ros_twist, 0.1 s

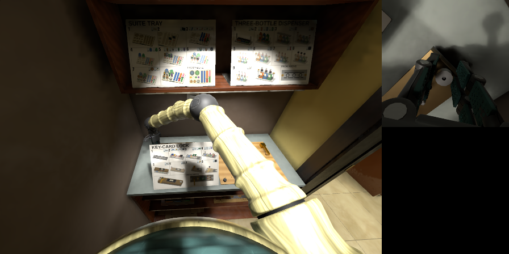R 817 237 65, 0 0 -100, 86 51 0, 32. Base. Camera 134 -2 841, 76 -4 -65, -5 -100 0

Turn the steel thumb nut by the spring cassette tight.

twist: {linear: {x: 0.008, y: -0.013, z: 0.005}, angular: {x: -0.02, y: -0.01, z: 2.02}}
gripper: {position: 0.032}
cmd_vel: {linear: {x: 0.000, y: 0.000}, angular: {z: 0.00}}
